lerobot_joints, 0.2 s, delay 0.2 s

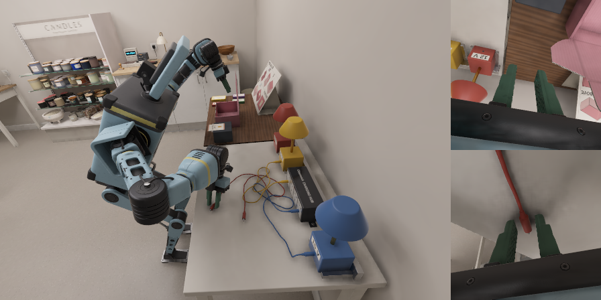R joints 132 64 -107 126 -92 101 0, 384 -349 820, -17 -31 -93, 88 -47 -1, 26. L joints 160 40 -89 109 -75 96 -111, 482 170 1102, 35 1 -93, 0 100 1, 26. Torso joints 315. Base. Camera 488 -927 1484, -4 82 -57, 100 -1 -9
{"right_j1.pos": 131.9, "right_j2.pos": 63.6, "right_j3.pos": -107.0, "right_j4.pos": 126.1, "right_j5.pos": -91.8, "right_j6.pos": 101.4, "right_j7.pos": 0.0, "right_grip.pos": 24, "left_j1.pos": 159.7, "left_j2.pos": 40.3, "left_j3.pos": -89.5, "left_j4.pos": 109.0, "left_j5.pos": -75.1, "left_j6.pos": 96.5, "left_j7.pos": -110.8, "left_grip.pos": 24, "t1.pos": 315.0, "forward.pos": 0.0, "left.pos": 0.0, "turn_left.pos": 0.0}

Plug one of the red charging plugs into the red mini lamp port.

{"right_j1.pos": 131.4, "right_j2.pos": 63.6, "right_j3.pos": -107.2, "right_j4.pos": 126.1, "right_j5.pos": -92.3, "right_j6.pos": 100.9, "right_j7.pos": 0.0, "right_grip.pos": 24, "left_j1.pos": 159.7, "left_j2.pos": 40.3, "left_j3.pos": -89.5, "left_j4.pos": 109.0, "left_j5.pos": -75.1, "left_j6.pos": 96.5, "left_j7.pos": -110.8, "left_grip.pos": 24, "t1.pos": 315.0, "forward.pos": 0.0, "left.pos": 0.0, "turn_left.pos": 0.0}
